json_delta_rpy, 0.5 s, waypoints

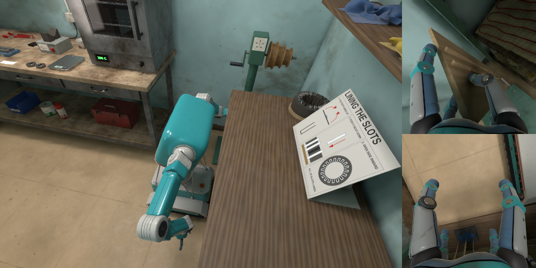R 103 -470 358, -25 1 -97, 86 45 -22, 126, tips 0 -73 123, 72 0 123, 0 72 123, -72 0 123. L 643 382 527, 77 -19 -61, -23 -97 1, 3, tips 0 5 122, 75 0 122, 0 -12 122, -87 0 116. Base. Camera 271 -837 1605, -11 70 -71, 98 19 3

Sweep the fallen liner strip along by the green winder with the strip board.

{"right": {"position": {"x": 0.1, "y": -0.1, "z": 0.4}, "rotation": {"roll": 0.0, "pitch": -0.4, "yaw": 0.0}, "thumb": {"thumb_x": 0.0, "thumb_y": 0.1, "thumb_z": 0.0}, "index": {"index_x": -0.1, "index_y": 0.0, "index_z": 0.0}, "middle": {"middle_x": 0.0, "middle_y": -0.1, "middle_z": 0.0}, "ring": {"ring_x": 0.1, "ring_y": 0.0, "ring_z": 0.0}}, "left": {"position": {"x": -4.3, "y": 1.2, "z": 16.0}, "rotation": {"roll": 0.0, "pitch": -0.3, "yaw": 0.0}, "grip": 0.00, "thumb": {"thumb_x": 0.0, "thumb_y": -24.4, "thumb_z": -19.5}, "index": {"index_x": -0.3, "index_y": 0.0, "index_z": 0.1}, "middle": {"middle_x": 0.0, "middle_y": 33.1, "middle_z": -28.0}, "ring": {"ring_x": 3.0, "ring_y": 0.0, "ring_z": 2.3}}, "base": {"forward": -0.2, "left": -0.1, "turn_left": 0.1}}
